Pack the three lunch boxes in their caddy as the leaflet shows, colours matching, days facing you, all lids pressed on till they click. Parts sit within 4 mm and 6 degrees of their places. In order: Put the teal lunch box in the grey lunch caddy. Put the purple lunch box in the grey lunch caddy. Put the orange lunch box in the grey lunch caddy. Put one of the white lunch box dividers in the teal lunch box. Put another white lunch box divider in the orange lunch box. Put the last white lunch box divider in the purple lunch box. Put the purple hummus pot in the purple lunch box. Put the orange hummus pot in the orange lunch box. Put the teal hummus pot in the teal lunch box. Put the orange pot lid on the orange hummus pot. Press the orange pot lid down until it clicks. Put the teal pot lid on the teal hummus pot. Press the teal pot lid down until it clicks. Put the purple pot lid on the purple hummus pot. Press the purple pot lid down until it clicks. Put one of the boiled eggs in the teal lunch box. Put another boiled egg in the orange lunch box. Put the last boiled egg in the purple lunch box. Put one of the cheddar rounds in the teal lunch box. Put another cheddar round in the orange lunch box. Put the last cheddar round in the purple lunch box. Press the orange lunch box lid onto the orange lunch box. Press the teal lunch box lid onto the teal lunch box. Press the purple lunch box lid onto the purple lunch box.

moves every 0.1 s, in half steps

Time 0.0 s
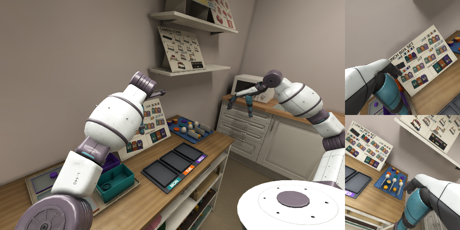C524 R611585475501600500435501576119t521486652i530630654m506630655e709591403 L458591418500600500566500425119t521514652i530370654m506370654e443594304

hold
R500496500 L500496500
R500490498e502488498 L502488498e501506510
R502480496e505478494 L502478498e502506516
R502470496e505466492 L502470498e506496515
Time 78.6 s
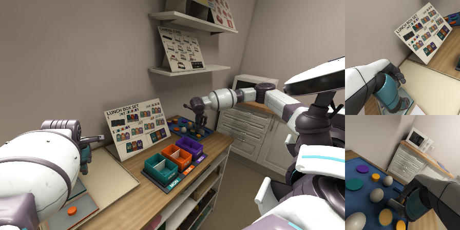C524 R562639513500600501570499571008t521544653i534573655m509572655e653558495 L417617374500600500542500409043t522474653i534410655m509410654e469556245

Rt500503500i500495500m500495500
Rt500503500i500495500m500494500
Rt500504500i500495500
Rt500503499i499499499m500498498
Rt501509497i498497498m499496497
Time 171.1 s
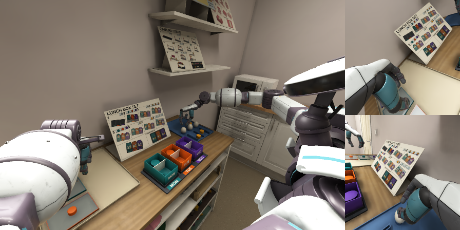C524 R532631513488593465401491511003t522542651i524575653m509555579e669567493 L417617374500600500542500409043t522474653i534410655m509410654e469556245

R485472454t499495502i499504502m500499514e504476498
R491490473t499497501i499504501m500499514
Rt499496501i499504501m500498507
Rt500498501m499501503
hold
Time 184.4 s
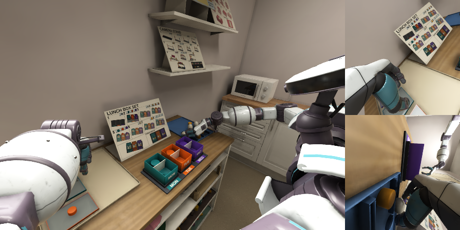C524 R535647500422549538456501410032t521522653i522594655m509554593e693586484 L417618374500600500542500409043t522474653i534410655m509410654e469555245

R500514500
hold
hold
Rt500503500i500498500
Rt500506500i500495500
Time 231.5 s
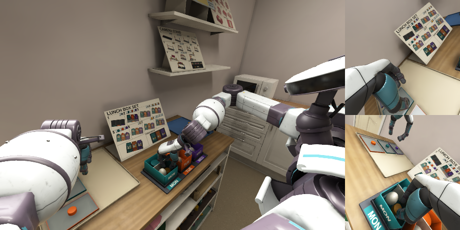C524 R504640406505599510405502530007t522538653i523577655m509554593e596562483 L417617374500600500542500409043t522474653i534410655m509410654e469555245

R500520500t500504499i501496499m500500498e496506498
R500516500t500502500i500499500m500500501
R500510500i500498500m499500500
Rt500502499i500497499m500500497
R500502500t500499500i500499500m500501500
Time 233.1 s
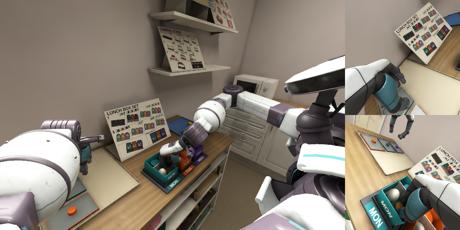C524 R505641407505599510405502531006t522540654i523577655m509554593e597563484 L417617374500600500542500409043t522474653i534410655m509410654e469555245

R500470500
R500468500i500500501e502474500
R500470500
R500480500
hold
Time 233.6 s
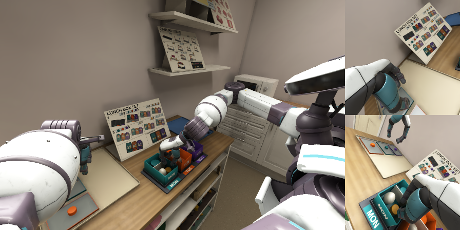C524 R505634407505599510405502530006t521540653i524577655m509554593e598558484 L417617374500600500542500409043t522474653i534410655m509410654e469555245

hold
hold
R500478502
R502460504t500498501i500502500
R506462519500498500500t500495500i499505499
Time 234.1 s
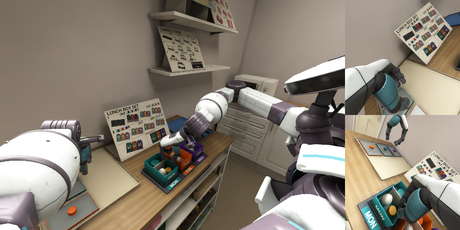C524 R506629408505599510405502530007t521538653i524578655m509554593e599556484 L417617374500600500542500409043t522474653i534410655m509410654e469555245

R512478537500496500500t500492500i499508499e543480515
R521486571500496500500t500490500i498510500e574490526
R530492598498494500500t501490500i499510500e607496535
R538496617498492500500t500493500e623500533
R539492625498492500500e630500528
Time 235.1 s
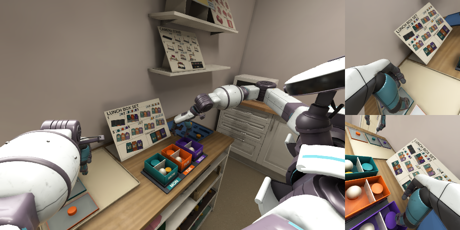C524 R523625464504600508401502517027t521525653i522591654m509554593e651555494 L417618374500600500542500409043t522474653i534410655m509410654e469556245

R539502627498492500500e579510494
R539502627500492500500e565508493
R541514625500492498500e553514494
R537510625500492500500e547510493
R537510625498492500500e537510494
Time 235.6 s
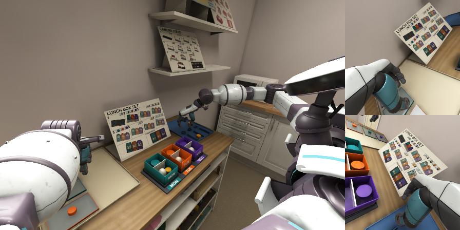C524 R532627497503600507400503509027t521525653i522591654m509554593e668558493 L417617374500600500542500409043t522474653i534410655m509410654e469556245

R539514625498492500500e529514495
R539520625500492500500e516520498
R537518625500492500500e508516499
R537522623500492500500e496516502
R536518618500492500500e492516501
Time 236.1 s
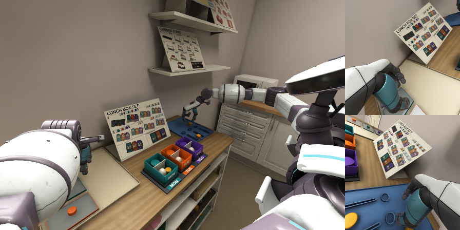C524 R542631530503600505400503501027t521525653i522591654m509554593e672562492 L417617374500600500542500409043t522474653i534410655m509410654e469555245

R535518610500494500500e486518503
R531516592502494500500e479516506
R523516571502496498500e477512506
R513520548502498498500
R507526525
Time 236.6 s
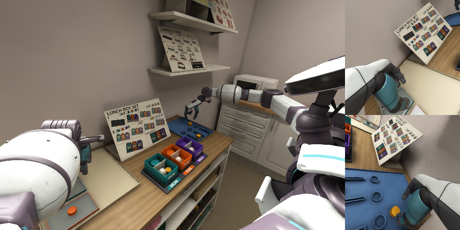C524 R548636550503600505400503496027t521525653i522591654m509554593e667566493 L417617374500600500542500409043t522474653i534410655m509410654e469555245

R503520508
R502506502
hold
R500500500
R500504500
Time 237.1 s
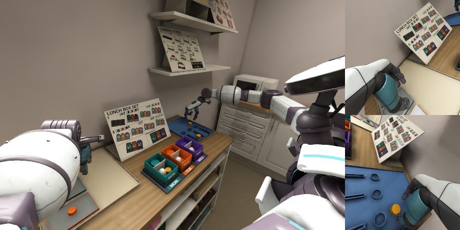C524 R548638551503600506400503496027t521525653i522591654m509554593e666567493 L417617374500600500542500409043t522474653i534410655m509410654e469555245

R500520500
R500538500
R500544500498498500500
R502538500
R502520502
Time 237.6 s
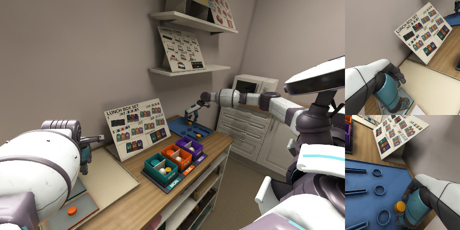C524 R548647551503600505400503495027t521525653i522591654m509554593e665571493 L417618374500600500542500409043t522474653i534410655m509410654e469555245

R500508500
hold
Rt500503500i500499500
Rt500506500i500496500
Rt500509500i500492500
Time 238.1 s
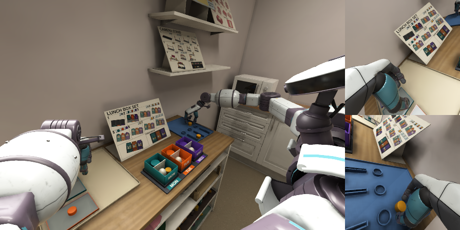C524 R548647551503600505400503495024t521528653i522590654m509554593e665572493 L417617374500600500542500409043t522474653i534410655m509410654e469555245

Rt500510500i501490500
Rt500509500i501489500
Rt500501500i500499500m500500499
Rt500502499i500498499m500499496
hold
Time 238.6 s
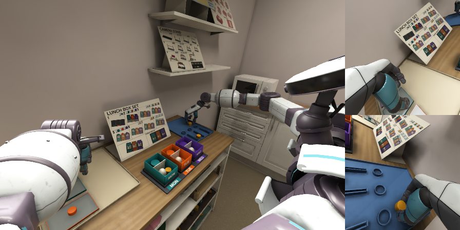C524 R548647551503600505400503495015t521533653i523584655m509554591e665572493 L417617374500600500542500409043t522474653i534410655m509410654e469555245

Rt501507499i501493499m500500496
Rm500500496
Rm500500496
R500496500m500500496
R500478500e502484500
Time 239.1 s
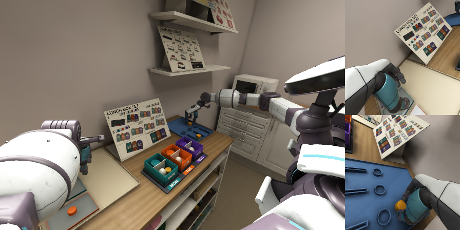C524 R548647551503600505400503495014t521534654i523583655m509554585e665572493 L417617374500600500542500409043t522474653i534410655m509410654e469555245

R498460496
R496458481500502500500
R494470463500504500500
R487474434500506500500
R482474408500508500500e537476492
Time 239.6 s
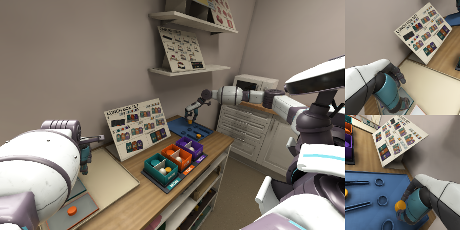C524 R546638540503600505400503499014t521534654i523583655m509554584e669567493 L417618374500600500542500409043t522474653i534410655m509410654e469555245

R477472391500510500500e531470493
R474472381500510500500
R475474377500510500500
R475474379498510502500
R475476379498510502500e498482500
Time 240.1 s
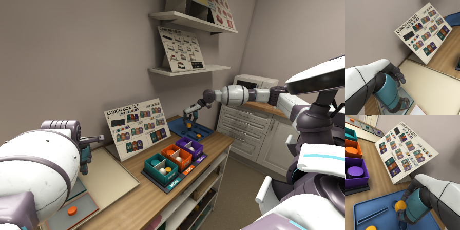C524 R541631512503600506400503508014t521534654i523583655m509554584e676561491 L417617374500600500542500409043t522474653i534410655m509410654e469555245

R475480379498508500500
R475482377498508500500
R473484376498510500500
R475492377498510500500e461488506
R475496377498510500500e451486509 Le498496500
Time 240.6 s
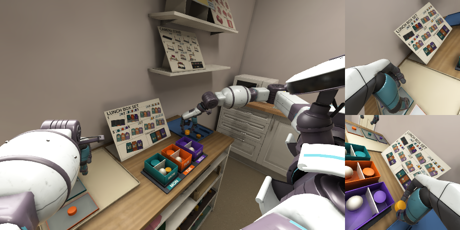C524 R535627479504600505402503517014t521534654i523583655m509554584e671558492 L417618374500600500542500409043t522474653i534410655m509410654e469555245

R473498374498510500500e441488510
R477508375498510498500e430500511
R473494378500508500500e421490508 Le500494498
R477502379500508498500e411494507
R479500393500508500500e409494501
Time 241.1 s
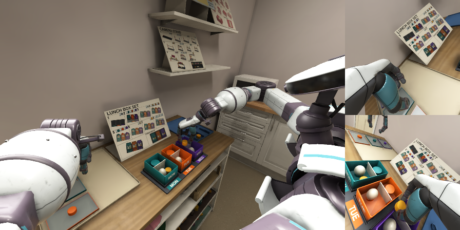C524 R528626446504600505404502526014t521534654i523583655m509554584e651555494 L417617374500600500542500409043t522474653i534410655m509410654e469555245

R483508412498508498500e420500500
R485506436e436502497
R493518455500502500500e454508497
R499530476500502500500e474514499
R499532492
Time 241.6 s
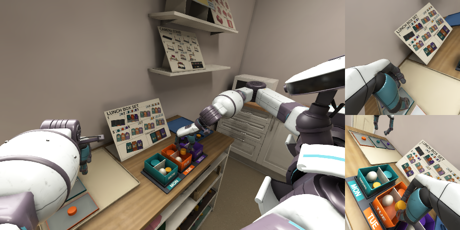C524 R526631430505600505405503531014t521534654i523583655m509554584e636557494 L417617374500600500542500409043t522474653i534410655m509410654e469555245

R500528498
hold
hold
hold
R502512502
R504522502
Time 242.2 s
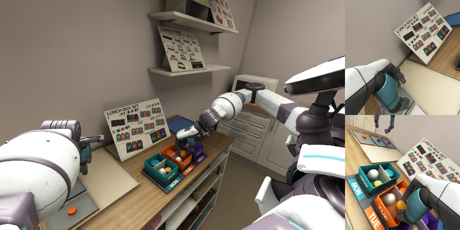C524 R526634430505600505405503531014t521534654i523583655m509554584e635559494 L417617374500600500542500409043t522474653i534410655m509410654e469555245

R504526502500502500500
R500520502t501505499i501495499m500501499
R500512500t500502500i500498500m500501500
R500502500t499500500i500501500m500499500
Rt500499500m500499501
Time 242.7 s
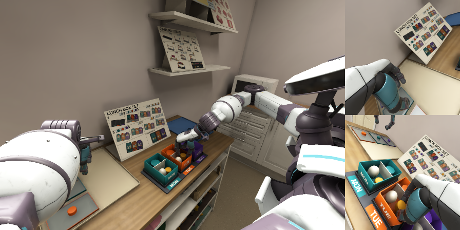C524 R526639430505600504405503531015t522534654i523584656m509554583e635562494 L417617374500600500542500409043t522474653i534410655m509410654e469555245

R500496500t500499500i500501500
R500496500t500498500
R500496500t499499500
R500494500t499497500i500502500
R500490498i500501500
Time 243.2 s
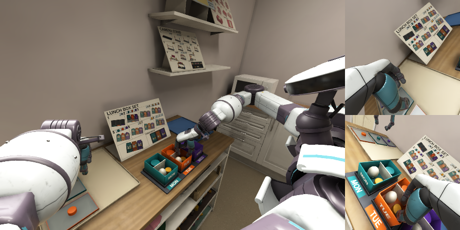C524 R526638430505600505405503531017t522532654i523586656m509554584e635562494 L417617374500600500542500409043t522474653i534410655m509410654e469555245

R500486498t499497500e500484500
R500482500
R500480500
R500482500
R500488500t500501500m500500502
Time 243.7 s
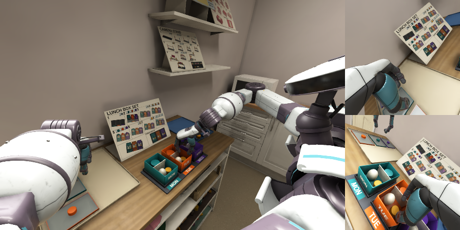C524 R526634430505600505405503531020t521529654i523586656m509554584e636558494 L417617374500600500542500409043t522474653i534410655m509410654e469555245

Ri500499499m500500505
Rm500500507
Rm500500503
R500498500t500499499i500501500m500500503
R502484504t500496499i499504500m500501502
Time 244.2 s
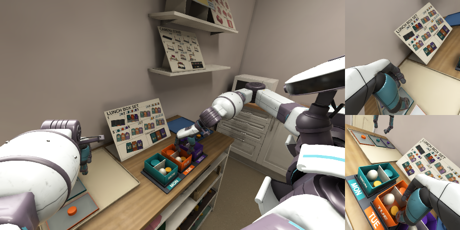C524 R526633430505600504405503531019t521530654i523585655m509554590e636558494 L417617374500600500542500409043t522474653i534410655m509410654e469555245

R503468508t500494500i499506500
R512470523500504500500t500496500i499504500m500501501
R522482543500506500500t500498500e546490501
R535490572500510500500e576496502
R546492595500512500500e597498498
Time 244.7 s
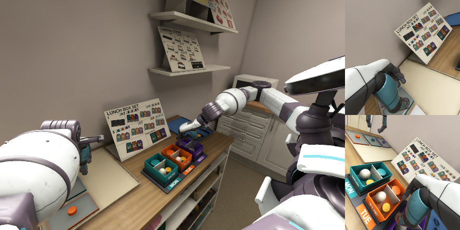C524 R530627440505600505407503536027t521525653i522591655m509555592e646555494 L417617374500600500542500409043t522474653i534410655m509410654e469555245

R553496608500514500500e609504495
R555496612500516502500e608508489
R555504610500516500500e598514486
R555510610500516500500e590512483
R555520610500516500500e581514480
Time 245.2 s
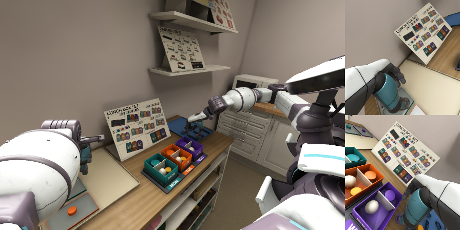C524 R543626466505600503412503547027t521525653i522591655m509555592e674558492 L417617374500600500542500409043t522474653i534410655m509410654e469555245

R553522610502516500500e570514481
R551522606502516500500
R550532596500514498500
R538518582502512500500
R530522561502510500500
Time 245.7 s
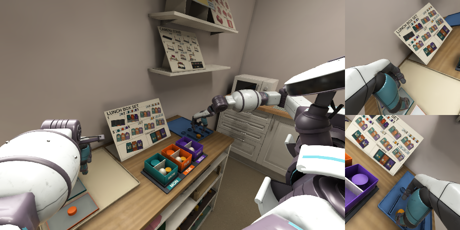C524 R557633495505600502420503559027t521525653i522591655m509555592e689562487 L417617374500600500542500409043t522474653i534410655m509410654e469556245

R520526540
R510528523e502500498
R505520509e496496500
R500506502500502500500e500502500
Re502502500
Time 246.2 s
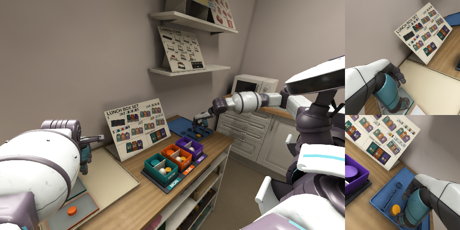C524 R559638501505600502421503561027t521525653i522591655m509555592e691563487 L417617374500600500542500409043t522474653i534410655m509410654e469555245

hold
hold
hold
hold
R502520500
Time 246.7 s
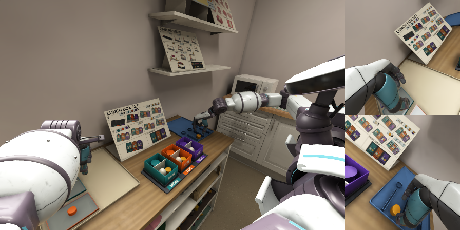C524 R560638501505600502421503562027t521525653i522591655m509555592e691563487 L417617374500600500542500409043t522474653i534410655m509410654e469555245

R502540498502500498500
R502546498
R500536500
R500520500
hold
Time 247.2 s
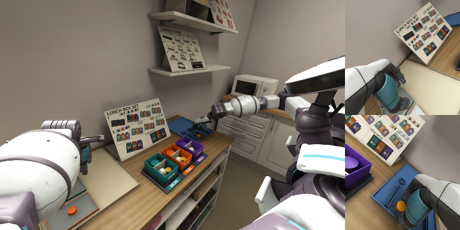C524 R560647501506600503421503562027t521525653i522591655m509555592e690566487 L417618374500600500542500409043t522474653i534410655m509410654e469555245

hold
Rt500502500i500498500
Rt500506500i501495500
Rt500509500i501492500
Rt500510500i501490500
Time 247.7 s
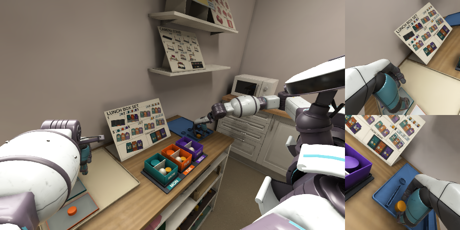C524 R560647501506600503421503562019t521531653i523586655m509555592e690566487 L417617374500600500542500409043t522474653i534410655m509410654e469555245

Rt500503500i500496500
Rt500503499i500497499m500500499
Ri500496499m500499496
Rt501505499i501495499
Rm500500496
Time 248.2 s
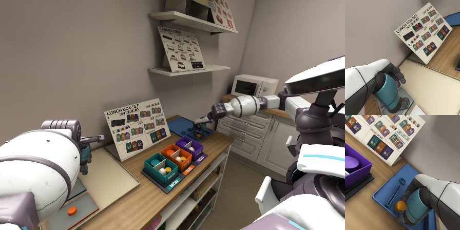C524 R560647501506600503421503562015t521533653i523582655m509554589e690566487 L417617374500600500542500409043t522474653i534410655m509410654e469555245

Rm500500496
Rt500505499m500500496
R500496500m500500497
R498478500
R498458496500498500500
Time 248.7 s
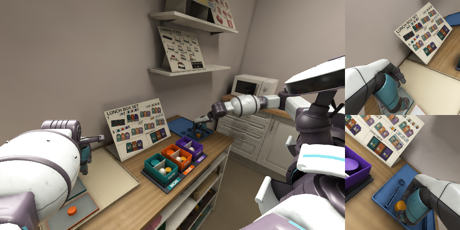C524 R560644501506600503421502562015t521533653i523582655m509554584e690565487 L417617374500600500542500409043t522474653i534410655m509410654e469555245

R494452481500494500500
R490454463498492500500e500484500
R480448438500486500500e492480503
R475444417500480498500e483480506
R470448402500478498500e473482509
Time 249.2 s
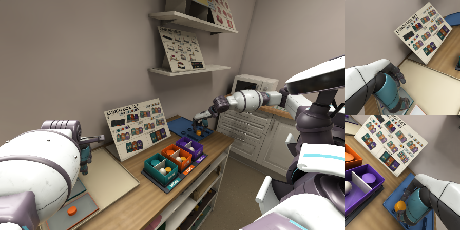C524 R556631486506600504414503551015t521533653i523582655m509554584e689561487 L417617374500600500542500409043t522474653i534410655m509410654e469555245

R467452396498478500500e465476512
R467470394498478500500
R468482398498478500500
R471488412498482500500
R479502429498486500500
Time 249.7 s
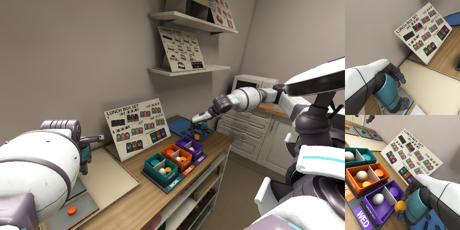C524 R548624460505600505406503535015t521533653i523582655m509554584e678558491 L417617374500600500542500409043t522474653i534410655m509410654e469556245

R485516452498490500500
R491530471498494500500
R495542485e489510505
R500542496e494508501
R502528500e498508500
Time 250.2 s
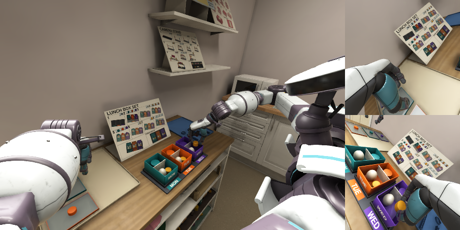C524 R546632455505600505405503531015t521533653i523582655m509554584e673559492 L417617374500600500542500409043t522474653i534410655m509410654e469556245

hold
hold
hold
R500510502
R500522502
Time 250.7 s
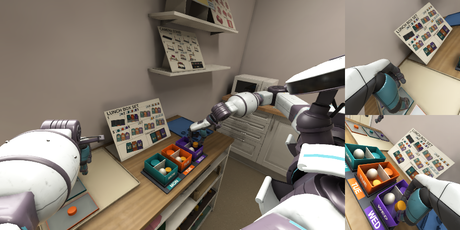C524 R546635455505600504405503531015t521533653i523582655m509554584e673560492 L417617374500600500542500409043t522474653i534410655m509410654e469555245

R500526500
R500522500t501503499i500497499
Rt500501500i500499500
Rt500499500i500501500
R500498500
R500498500t499499500
